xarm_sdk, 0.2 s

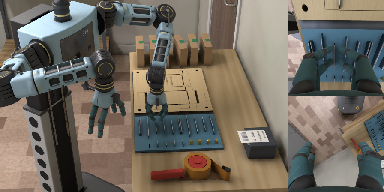R 438 -255 1168, 0 0 -100, 0 100 0, 112, tips 19 -66 131, 19 66 131, -19 66 131, -19 -66 131. L 358 197 859, 0 1 -100, 83 56 0, 14, tips 19 15 131, 19 -15 131, -19 -14 131, -19 15 131. Base. Camera 1151 -1137 2056, -44 69 -57, 85 53 -2
right.set_servo_cartesian([437.8, -254.8, 1168.0, -180.0, -0.1, -180.0])
right.set_gripper_position(850)
right.move_thumb(18.6, -65.8, 131.2)
right.move_index(18.6, 65.7, 131.2)
right.move_middle(-18.6, 65.7, 131.2)
right.move_ring(-18.6, -65.7, 131.2)
left.set_servo_cartesian([357.6, 197.3, 859.1, 179.9, -0.5, 124.3])
left.set_gripper_position(107)
left.move_thumb(18.6, 15.1, 130.9)
left.move_index(18.6, -15.2, 131.0)
left.move_middle(-18.6, -14.5, 130.6)
left.move_ring(-18.6, 14.7, 131.1)
base.move(0.0, 0.0, 0.0)

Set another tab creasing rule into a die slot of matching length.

right.set_servo_cartesian([437.7, -254.9, 1168.1, -180.0, -0.1, -180.0])
left.set_servo_cartesian([396.9, 134.6, 859.6, 179.9, 0.0, 124.3])
left.set_gripper_position(108)
left.move_thumb(18.6, 15.3, 130.5)
left.move_index(18.6, -14.9, 130.9)
left.move_middle(-18.6, -13.7, 130.6)
left.move_ring(-18.6, 14.4, 131.3)
base.move(0.0, -0.1, 0.0)
